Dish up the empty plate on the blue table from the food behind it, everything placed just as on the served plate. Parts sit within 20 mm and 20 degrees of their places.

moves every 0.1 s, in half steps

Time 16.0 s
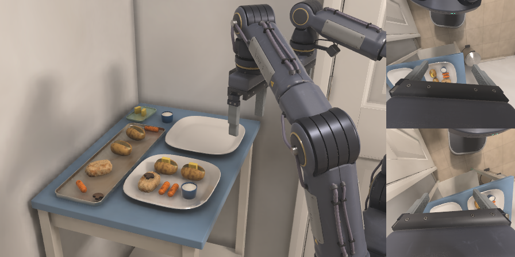C527 R575625540500600500442500418110e636586494 L532615478500600500442500418110e555588410

R502498499 L502498499
R502496499 L502496499
R502486499e500488500 L502486499e500488500
R503474497e500474500 L502474499e499472498
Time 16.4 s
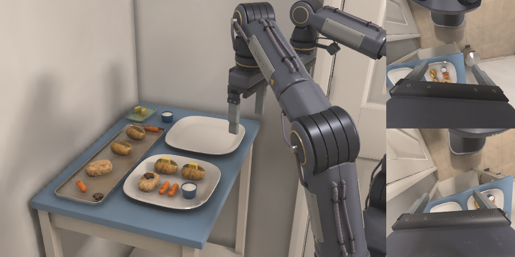C527 R575624540500600500442500418110e635585494 L532613478500600500442500418110e555588410

R503460497e500460500 L502462499e500460497
R500452497e497458500 L500454497e501458502
R500444497e494456500 L500444497e500456506
R502448499e496456498 L502446499e500456506
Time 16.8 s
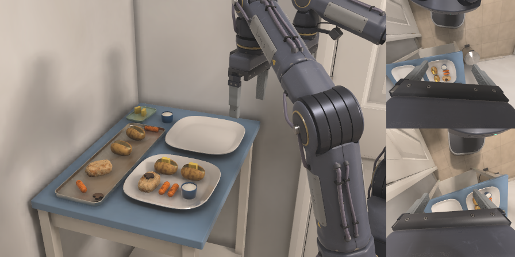C527 R575613540500600500442500418110e635576494 L532603478500600500442500418110e555579410

R502454499e499456498 L503454497e498456501
R502456499e500456500 L503458497e500456500
R502456499e500456500 L500456497e500456500
R502456499e500456500 L502454499e500456500
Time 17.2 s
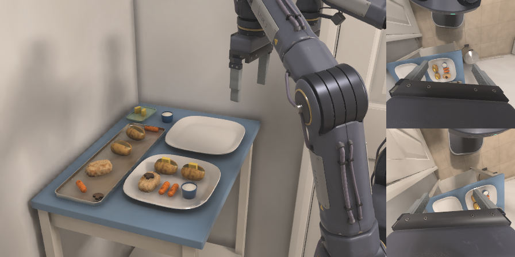C527 R575604540500600500442500418110e635567494 L532594478500600500442500418110e555570411

R502456499e500456500 L502456499e500456500
R500456497e500458500 L502458499e500458500
R503458497e500458500 L502458499e500458500
R503456497e500456500 L502456499e500456500
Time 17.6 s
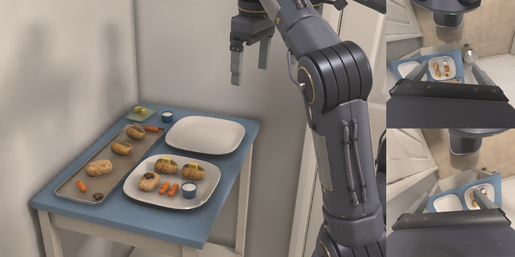C527 R575595540500600500442500418110e635558494 L532585478500600500443500418110e555561411

R502454499e499456498 L503454497e500456500
R502456499e499458498 L502456496e500458500
R500456497e500458500 L500456497e500458500
R502462496e503458500 L502462499e500458497
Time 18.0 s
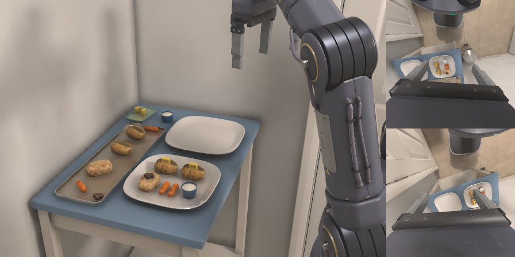C527 R575586540500600500442500418110e635549494 L532576478500600500443500418110e555552411

R502474499e506460500 L502474499e499460493
R502488499 L503488497
hold
hold
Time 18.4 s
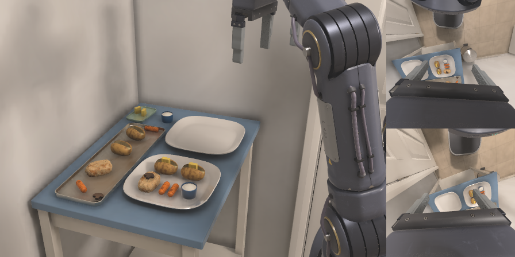C527 R575584540500600500442500418110e636544494 L532574478500600500442500418110e555547410

hold
hold
B500499501
B501497507
B503494517
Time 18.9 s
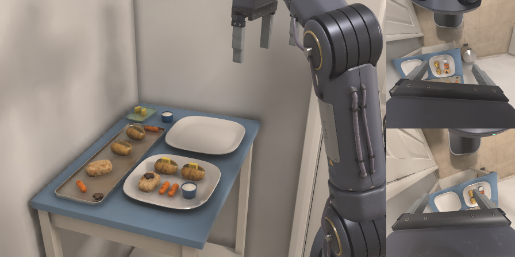C527 R574584540500600500443500418110e635544495 L532574477500600500444500417110e555547410

L500498500 B504490528
L500498500 B506485538
B507481547
B509478556
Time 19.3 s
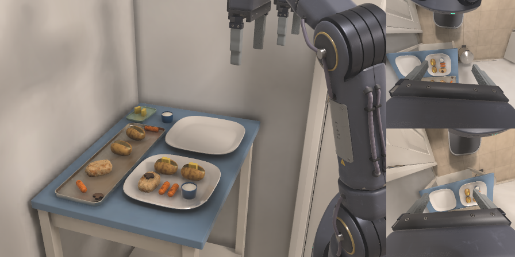C527 R563584541500600500453500412110e631544502 L529574474500600500454500411110e559547410

B510476564
B511474569
B512472574
B513470579
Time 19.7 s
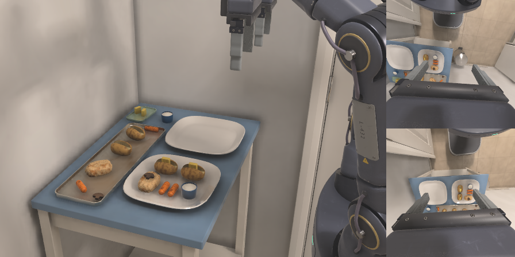C527 R545584540500600500473500404110e619544515 L526574467500600500473500404110e568547410

R503498500 B514470581
B514469584
B514469583
B514468584
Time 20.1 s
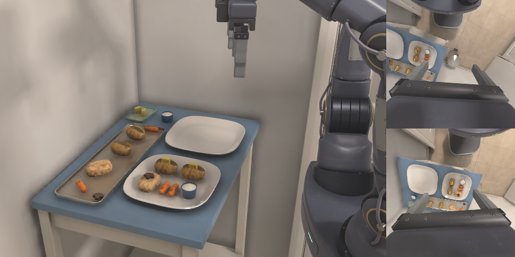C527 R524584533500600500497500400110e603544527 L523574458500600500497500400110e578547413

B513470578
B512471577
B511474570
B510476565
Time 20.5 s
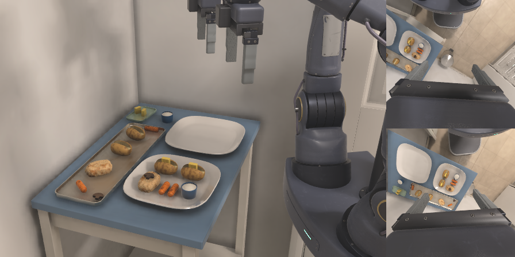C527 R508584524500600500518500402110e585544535 L523574450500600500518500402110e586547418

B509478557
B508482548
B506485540
B504489529
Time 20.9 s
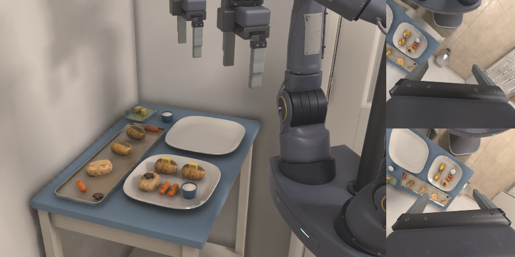C527 R499584516500600500531500405110e573544538 L523574445500600500531500405110e591547422

B503492520
B502496509
hold
hold
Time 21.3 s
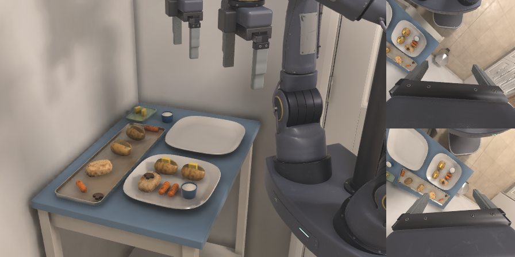C527 R497584515500600500534500406110e570544538 L523574444500600500534500406110e592547423

hold
hold
hold
R491516505500500500489
R476536512500498500478
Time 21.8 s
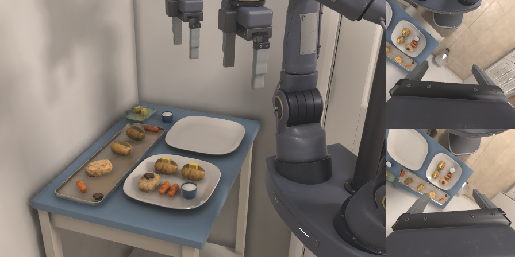C527 R497585515500600500534500406110e569544538 L524574444500600500534500406110e592547423

R460560518500496500500
R449574523500496500467
R443582525500496500500
R440586528500496500472
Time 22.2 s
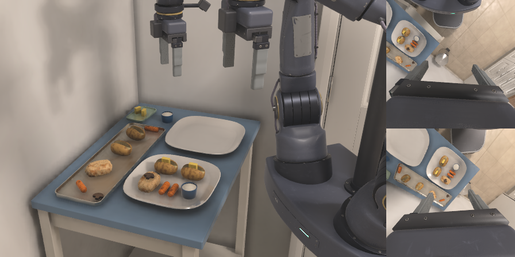C527 R486600519501600500536500407079e563545533 L523574444500600500534500406110e592547423

R440586528500494503500
R441586526500494503500e442516460
R441586526e435520458
R438590526498496501500e426526463
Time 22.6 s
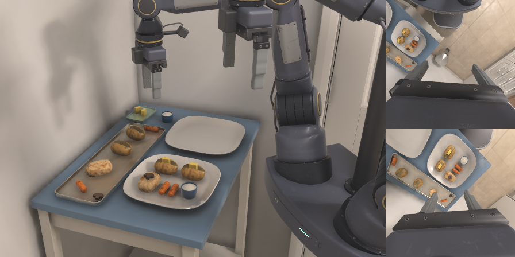C527 R475615524501600500539500408066e551548524 L524574444500600500534500406110e592547423

R437590528498494501500
R440588528501494502500
R440586528501494502500
R440584525
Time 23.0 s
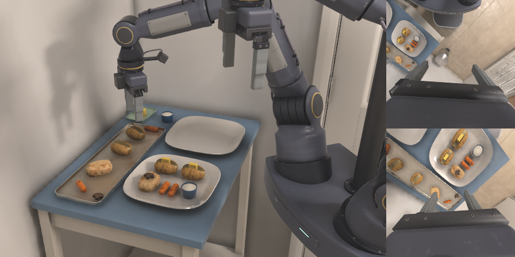C527 R460637531501600500543500410066e534555520 L524574444500600500534500406110e592547423

R440586525500496503500
R437588525500494503500
R435584526e422568498
R434584527498496501500
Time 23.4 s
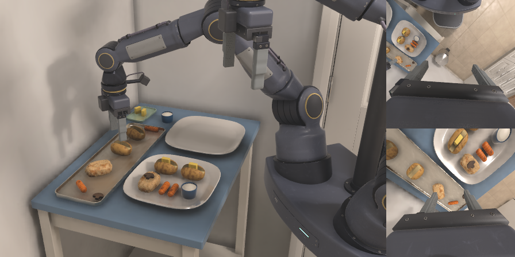C527 R449653536501600500546500411066e517568519 L524574444500600500534500406110e592547423

R434574527500494503500
R435564529
R447546521501496502500
R463528515
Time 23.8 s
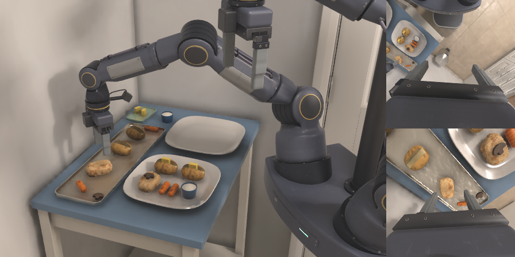C527 R434669542500600500548500413066e505583523 L523574444500600500534500406110e592547423

R480514507
R494506502
hold
hold
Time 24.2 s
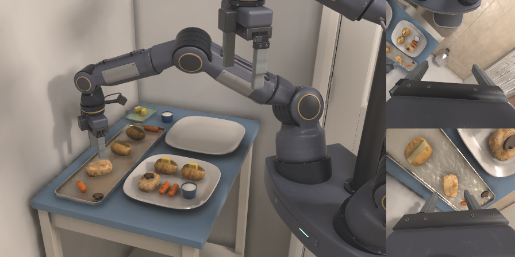C527 R431672543500600500549500413066e502586524 L524574444500600500534500406110e592547423

hold
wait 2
R504494499
hold
R504496499
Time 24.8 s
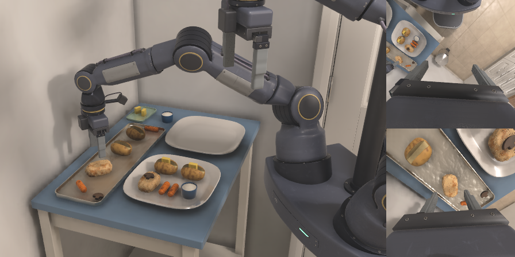C527 R431671543500600500549500413066e502586524 L524574444500600500534500406110e592547423

hold
hold
R500516500498498501500
R498536501
R498552501499498498500
